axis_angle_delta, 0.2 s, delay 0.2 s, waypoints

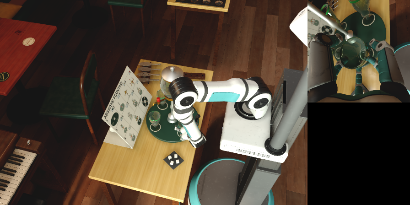R 372 -40 119, 38 -66 -65, -33 56 -76, 74, tips 0 -65 147, 39 -11 150, 21 29 147, -20 29 147, -38 -11 150. Base. Camera 204 952 1609, 21 -59 -78, -96 -27 -5

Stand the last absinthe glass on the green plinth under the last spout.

position: 0.8 -1.5 -0.2; rotation: -0.30 -0.72 -0.62 0.6; gripper: 7.2; thumb: 0.0 0.0 0.0; index: -0.9 0.2 -0.2; middle: -0.1 -0.2 -0.1; ring: 0.0 0.0 0.0; little: 0.8 0.1 -0.2
base: 0.0 -0.1 0.0
